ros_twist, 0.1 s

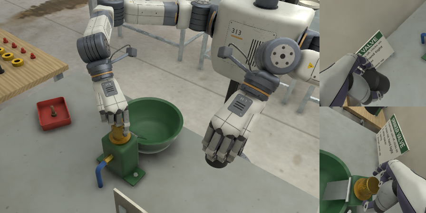R 590 -178 980, 0 -1 -100, 41 91 -1, 45, tips 13 7 123, 15 91 125, 6 43 70, -10 41 61, -22 40 55. L 567 114 1072, 0 0 -100, -99 17 0, 47, tips 15 -13 125, 21 -75 125, 4 -76 125, -13 -68 121, -28 -70 110. Base. Camera 962 214 1508, -63 -42 -65, -59 81 5

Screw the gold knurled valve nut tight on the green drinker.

right_twist: {linear: {x: 0.001, y: -0.019, z: 0.160}, angular: {x: 0.00, y: 0.00, z: 0.00}}
right_gripper: {position: 0.041}
right_thumb: {thumb_x: 0.000, thumb_y: 0.000, thumb_z: 0.000}
right_index: {index_x: 0.000, index_y: 0.000, index_z: 0.000}
right_middle: {middle_x: 0.000, middle_y: 0.000, middle_z: 0.000}
right_ring: {ring_x: 0.001, ring_y: 0.000, ring_z: 0.009}
right_little: {little_x: 0.000, little_y: 0.000, little_z: 0.000}
left_twist: {linear: {x: 0.000, y: 0.000, z: 0.000}, angular: {x: 0.00, y: 0.00, z: 0.00}}
left_gripper: {position: 0.032}
left_thumb: {thumb_x: 0.000, thumb_y: 0.000, thumb_z: 0.000}
left_index: {index_x: 0.000, index_y: 0.000, index_z: 0.000}
left_middle: {middle_x: 0.000, middle_y: 0.000, middle_z: 0.000}
left_ring: {ring_x: 0.000, ring_y: 0.000, ring_z: 0.000}
left_little: {little_x: 0.000, little_y: 0.000, little_z: 0.000}
cmd_vel: {linear: {x: 0.000, y: 0.000}, angular: {z: 0.00}}
